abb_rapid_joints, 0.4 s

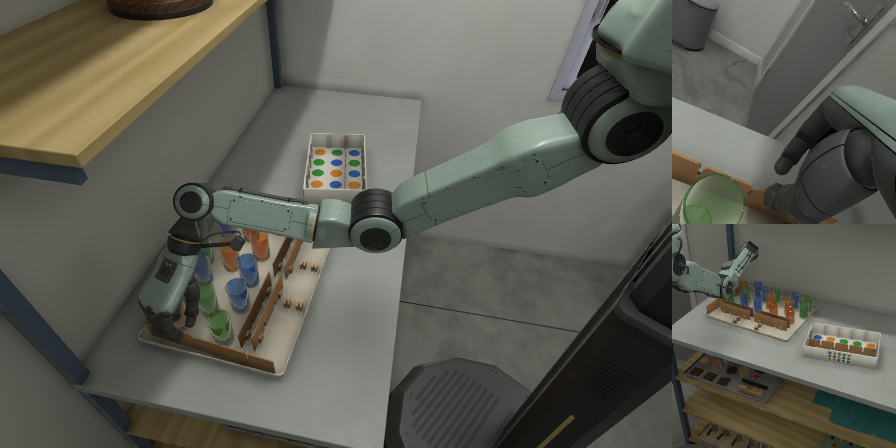R joints -40 48 52 38 -84 -65, 529 559 91, -4 7 -100, -30 95 8, 4, tips 20 40 149, 21 73 150, 8 52 90, -13 48 80. Torso joints 632. Base. Camera -2 673 817, 50 -52 -69, -72 -70 1
MoveAbsJ [-40.1,48.2,52.4,38.3,-84.3,-65.1], vmax, fine, tool0;
g_MoveTo 3.6;
Set_thumb [19.6,39.6,149.0];
Set_index [21.2,72.8,149.8];
Set_middle [8.3,51.9,89.8];
Set_ring [-13.4,48.1,79.6];
Set_torso [631.8];
Set_base [0.0,0.0,0.0];

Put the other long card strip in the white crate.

MoveAbsJ [-39.8,47.9,51.5,38.7,-83.1,-66.3], vmax, fine, tool0;
g_MoveTo 3.8;
Set_thumb [19.6,39.7,149.0];
Set_index [21.1,72.8,149.8];
Set_middle [8.3,51.9,89.9];
Set_ring [-13.4,48.1,79.7];
Set_base [-0.1,0.0,0.0];
